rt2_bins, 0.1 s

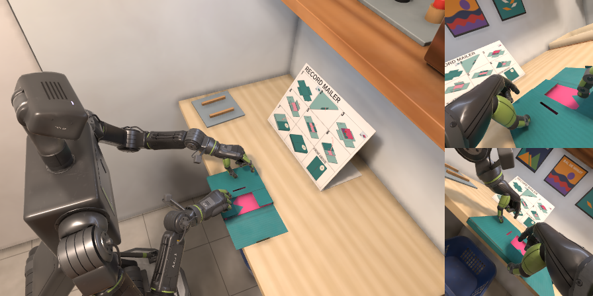R 434 -35 40, 47 18 -87, 81 31 50, 36, tips 15 12 125, 15 82 125, 6 43 74, -10 40 67, -21 39 60. L 553 65 49, 34 -41 -85, -83 29 -48, 36, tips 16 -12 124, 15 -82 125, 6 -43 74, -10 -40 66, -21 -39 59. Base. Camera 226 -638 1062, 22 63 -75, 94 -34 -1

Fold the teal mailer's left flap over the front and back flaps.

0 130 132 127 128 128 128 159 128 128 128 128 128 128 128 128 128 128 128 128 128 128 128 128 128 128 128 128 128 141 128 128 128 128 128 128 128 128 128 128 128 128 128 128 128 128 128 128
